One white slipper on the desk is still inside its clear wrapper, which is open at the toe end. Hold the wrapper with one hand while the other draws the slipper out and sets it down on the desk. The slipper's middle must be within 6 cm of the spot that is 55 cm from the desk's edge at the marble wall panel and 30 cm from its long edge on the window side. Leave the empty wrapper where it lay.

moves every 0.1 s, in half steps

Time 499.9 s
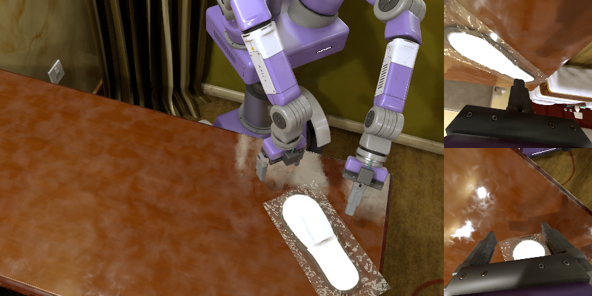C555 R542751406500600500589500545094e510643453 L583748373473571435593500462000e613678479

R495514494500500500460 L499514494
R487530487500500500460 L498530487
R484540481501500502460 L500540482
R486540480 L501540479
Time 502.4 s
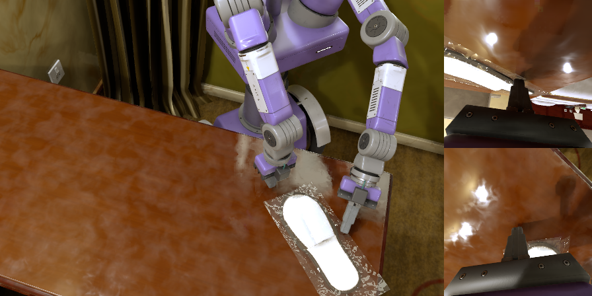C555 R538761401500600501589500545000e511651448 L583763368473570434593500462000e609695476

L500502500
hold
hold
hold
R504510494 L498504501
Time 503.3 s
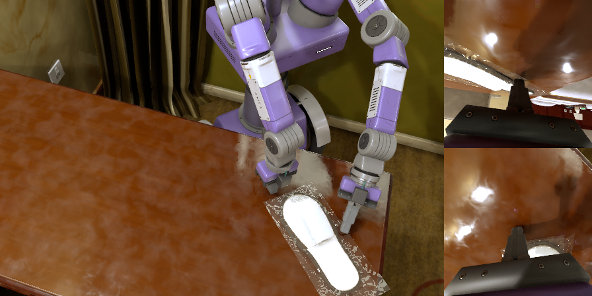C555 R539764398500600501589500545000e512655445 L583763368473570434593500463000e609695476

R511504478
R511502478
R511502478
R510502479
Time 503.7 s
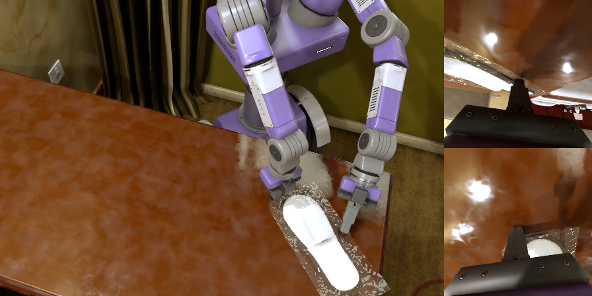C555 R541765394500600500589500545000e514658443 L583763368473570434593500463000e609695476

R511500481
R509494487
R509488491
R515488490
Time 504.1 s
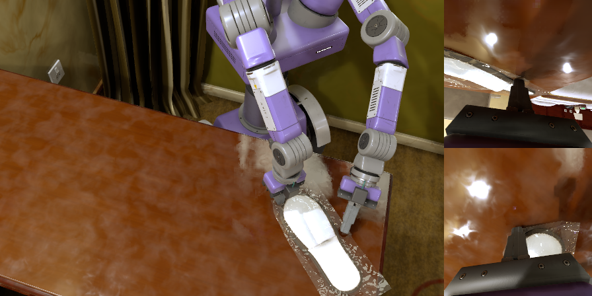C555 R543764390500600500589500545000e515660442 L583763368473570434593500463000e609695476

R526492489
R536498486
R542500485
R539500485
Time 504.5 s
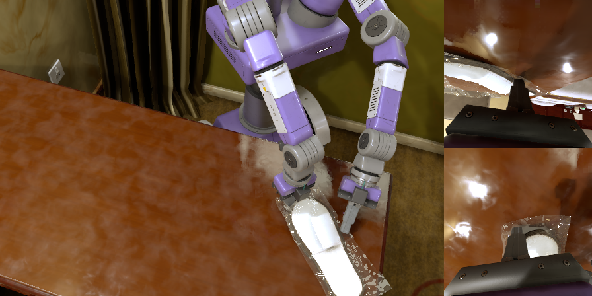C555 R550763388500600500589500545000e519662441 L583763368474570434593500463000e609695476

R537500485
R528502488
R518502491
R508500494
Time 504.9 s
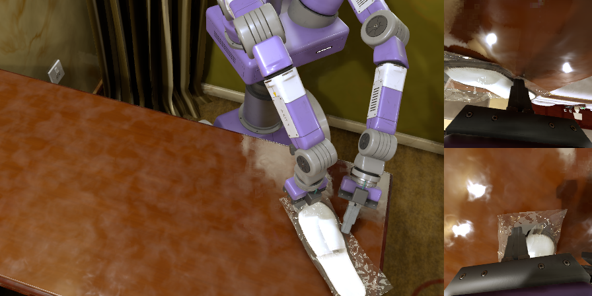C555 R556763385500600500589500545000e523665440 L584763368474570434593500463000e609695476

hold
hold
hold
hold
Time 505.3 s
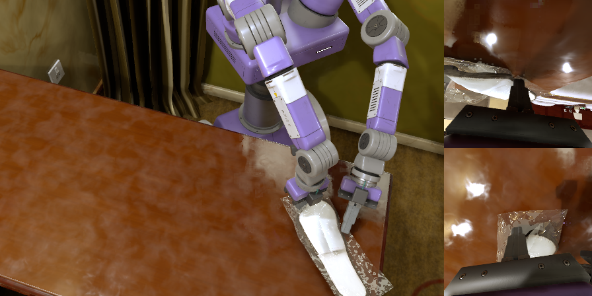C555 R556763385500600500589500545000e523666440 L583763368474570434593500463000e609695476

hold
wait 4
R490500503
R479500508
R473502509
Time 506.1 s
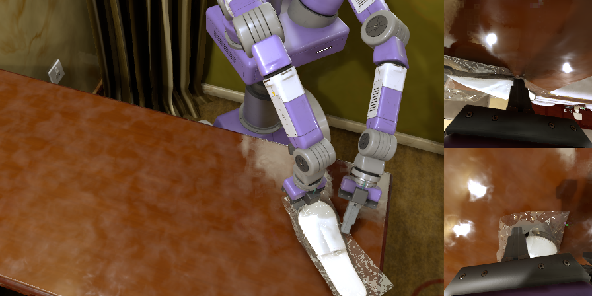C555 R555763385500600500589500545000e522664441 L583763368474570434593500463000e609695476

R475502508
R484500504
hold
R500500500
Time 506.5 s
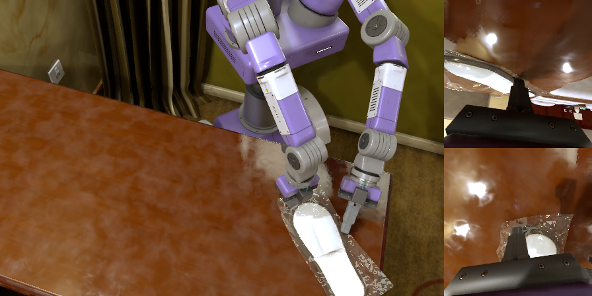C555 R551763387500600500589500545000e520663441 L583763368474570434593500463000e609695476

hold
hold
hold
R502494499
R504488498
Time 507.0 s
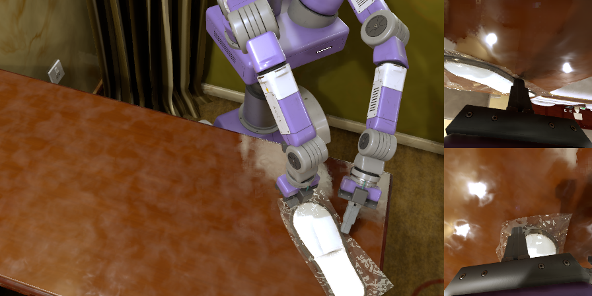C555 R551763387500600500589500545000e520662441 L583763368474570434593500463000e609695476

R512488494
R520494490
R527500486
R528500484
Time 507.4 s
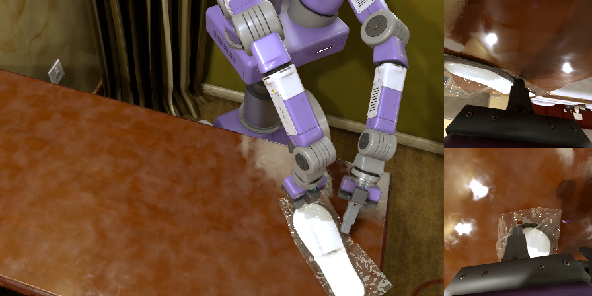C555 R555761385500600500589499545000e522664441 L583763368474570434593500463000e609695476

R526502485
R521500489
R512500494
hold
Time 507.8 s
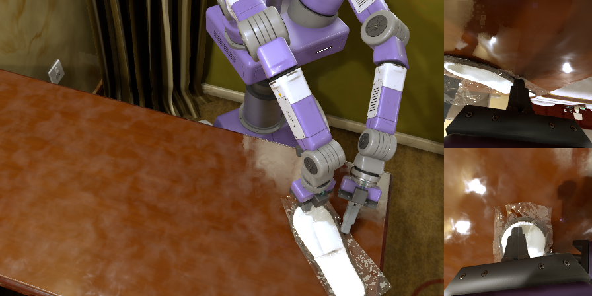C555 R559761383500600500589500545000e525667440 L583763368474570434593500463000e609695476

hold
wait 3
R500512500
R500520500
R499522498
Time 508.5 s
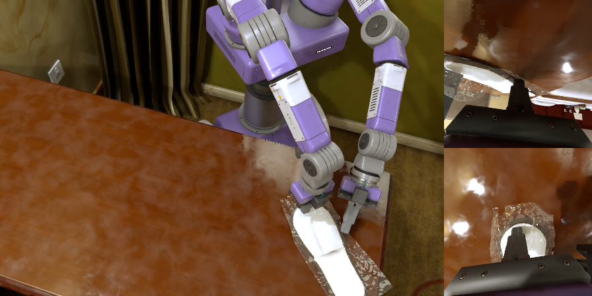C555 R559763383500600500589500545000e526668439 L583763368474570434593500463000e609695476

R499514498
hold
hold
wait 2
R497506504
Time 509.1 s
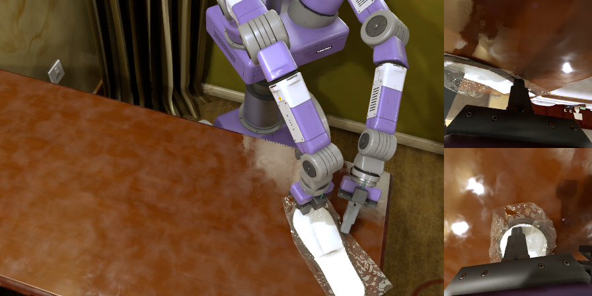C555 R559764383501600500589499545000e526669439 L583763368474570434593500463000e609695476

R493506508
R483506520
R476506532
R470506542
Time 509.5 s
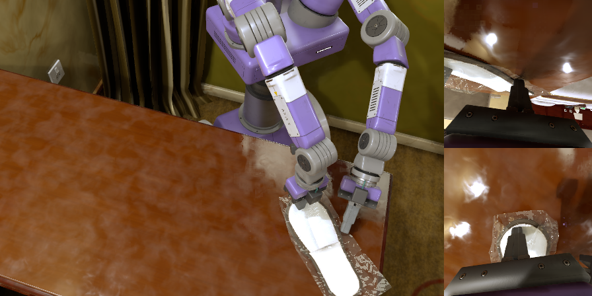C555 R556764387501600499589500545000e523665440 L583763368474570434593500463000e609695476

R464506552
R458506559
R457506562
R457506560
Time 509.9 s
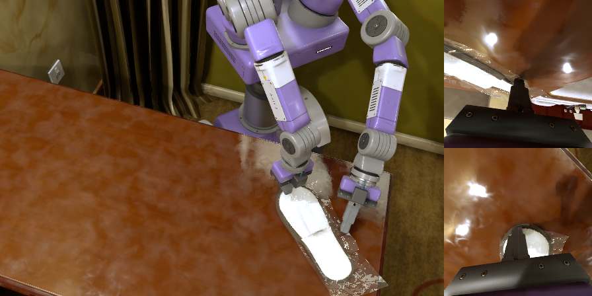C555 R548764399501600499589500545000e518655445 L583763368473570434593500463000e609695476

R461506556
R467506546
R474502538
R485494523
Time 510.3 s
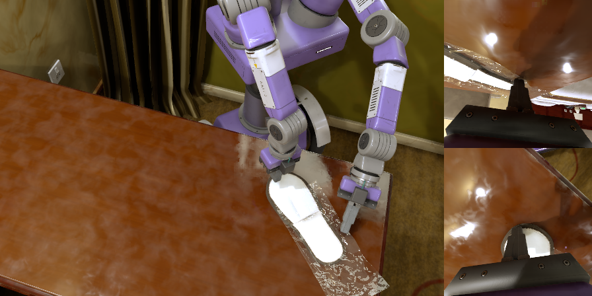C555 R541764408501600499589500545000e514649449 L583763368473570434593500463000e609695476

R495486507503500501540
R504484496501500502540
R511488490500500500540
R515496490500500500540
